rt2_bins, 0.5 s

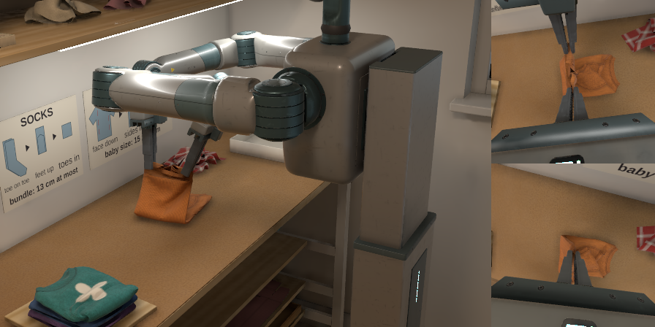R 613 -17 142, -7 14 -99, 13 -98 -15, 6. L 496 -32 142, 36 20 -91, 17 -97 -14, 4. Base. Camera -554 1451 892, 47 -80 -37, -87 -50 -1

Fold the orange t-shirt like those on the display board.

0 133 84 103 143 129 129 241 134 84 104 144 130 130 255 128 128 128
